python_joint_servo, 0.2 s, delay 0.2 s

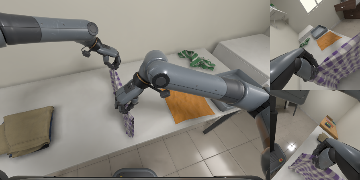R joints 52 50 -52 133 90 -70 -24, 365 29 1075, 0 0 -100, -32 95 0, 0, tips 17 46 120, 25 58 124, 6 58 123, -13 55 121. L joints 99 61 -103 91 134 -40 -44, 623 120 1076, 0 1 -100, -31 95 1, 0, tips 18 -43 120, 25 -59 124, 6 -58 124, -13 -55 121. Torso joints 755. Base. Head 0 52. Camera 126 0 1503, 62 0 -78, 0 -100 0
right.servo_j([0.905, 0.868, -0.906, 2.316, 1.575, -1.221, -0.414])
right.gripper.move(0.000)
right.move_thumb(0.017, 0.046, 0.120)
right.move_index(0.025, 0.058, 0.124)
right.move_middle(0.006, 0.058, 0.123)
right.move_ring(-0.013, 0.055, 0.121)
left.servo_j([1.722, 1.060, -1.800, 1.585, 2.345, -0.705, -0.765])
left.gripper.move(0.000)
left.move_thumb(0.018, -0.043, 0.120)
left.move_index(0.025, -0.059, 0.124)
left.move_middle(0.006, -0.058, 0.124)
left.move_ring(-0.013, -0.055, 0.121)
torso.move(0.755)
base.move(0.000, 0.000, 0.000)
head.move(-0.001, 0.902)

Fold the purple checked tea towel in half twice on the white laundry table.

right.servo_j([0.863, 0.970, -0.821, 2.333, 1.670, -1.240, -0.492])
right.gripper.move(0.001)
right.move_thumb(0.020, 0.064, 0.112)
right.move_index(0.024, 0.043, 0.118)
right.move_middle(0.006, 0.054, 0.122)
left.servo_j([1.750, 0.958, -1.796, 1.514, 2.357, -0.709, -0.726])
left.move_thumb(0.020, -0.061, 0.112)
left.move_index(0.024, -0.046, 0.118)
left.move_middle(0.006, -0.052, 0.121)
head.move(-0.003, 0.902)
